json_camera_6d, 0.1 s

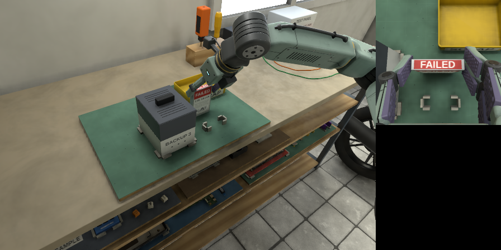R 42 -108 680, -34 28 90, 83 -35 43, 72. Camera 483, 3 -74 -67
{"arm": {"position": [0.042, -0.108, 0.680], "rotation": [-0.434, -0.895, 0.109, 0.834, -0.352, 0.426], "gripper": 0.072}}

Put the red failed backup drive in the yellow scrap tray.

{"arm": {"position": [0.041, -0.108, 0.680], "rotation": [-0.433, -0.895, 0.109, 0.834, -0.352, 0.426], "gripper": 0.051}}
